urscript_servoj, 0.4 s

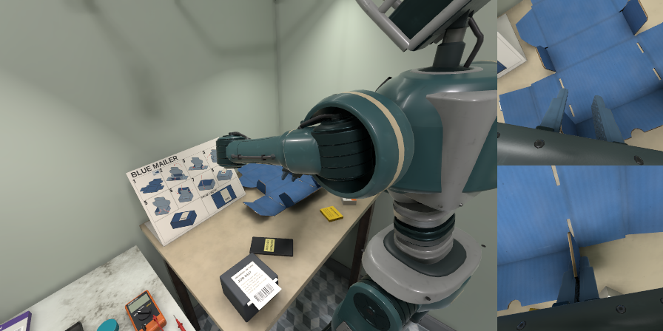R joints 21 -4 -12 89 1 -113 4, 449 -144 44, -5 -1 -100, 14 -99 0, 2. L joints 75 19 -104 107 36 -81 69, 465 23 121, 56 1 -83, -41 -86 -29, 34. Torso joints 496. Base. Camera -188 521 615, 80 -39 -46, -48 -87 -10
servoj([0.3594, -0.0662, -0.2042, 1.5531, 0.0109, -1.9661, 0.0748]) # right
rq_move(250) # right
servoj([1.3158, 0.3271, -1.8206, 1.8589, 0.6337, -1.4061, 1.2021]) # left
rq_move(176) # left
set_torso([0.496])
set_base([0.000, 0.000, 0.0000])

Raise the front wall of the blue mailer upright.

servoj([0.3604, -0.0663, -0.2061, 1.5438, 0.0061, -1.9644, 0.0790]) # right
rq_move(255) # right
servoj([1.3389, 0.1330, -1.9991, 1.8888, 0.6113, -1.5466, 0.9708]) # left
set_base([0.000, 0.000, 0.0001])
